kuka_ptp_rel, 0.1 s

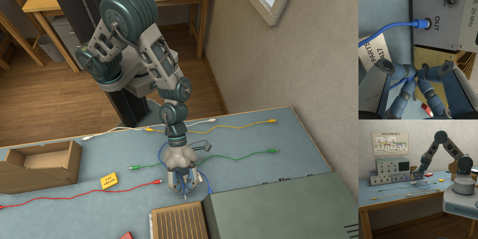R joints 82 -90 39 120 38 -13 93, 558 -299 63, 56 -52 -64, -15 -83 54, 10, tips 0 -18 156, 10 0 153, 0 10 153, -18 0 156. Torso joints 577. Base. Camera 606 -381 664, -33 41 -85, 79 61 -1

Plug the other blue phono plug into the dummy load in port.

PTP_REL {A1 -0.22, A2 0.56, A3 -0.13, A4 -0.34, A5 -0.38, A6 0.56, A7 -0.88}
GRIP(0.0)
